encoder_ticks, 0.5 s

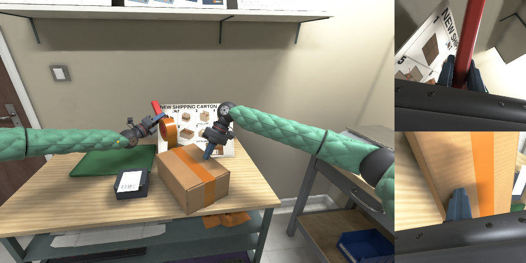R joints 82 32 -79 89 111 -85 20, 804 -24 138, -29 41 -86, -51 70 50, 0. L joints 96 46 -114 89 -80 -33 49, 1021 198 235, 76 -60 23, -51 -34 79, 22. Torso joints 603. Base. Camera 157 4 574, 90 1 -44, 2 -100 0
2984,2418,1146,3064,3312,1082,2278,0,3141,2566,751,3055,1140,1668,2608,22,603,0,0,2048

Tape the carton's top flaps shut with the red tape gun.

2982,2417,1142,3065,3307,1081,2280,0,3129,2563,743,3060,1136,1644,2582,0,602,0,0,2048
